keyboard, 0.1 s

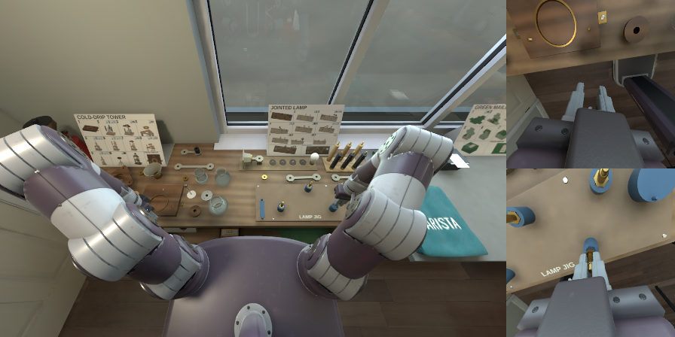R 394 722 326, 0 100 1, 98 0 -18, 11. L -414 665 235, 1 100 0, 94 -1 -33, 26. Base. Head 0 54. Camera 816, 0 81 58, 100 0 0

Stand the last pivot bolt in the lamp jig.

R> f2 x11
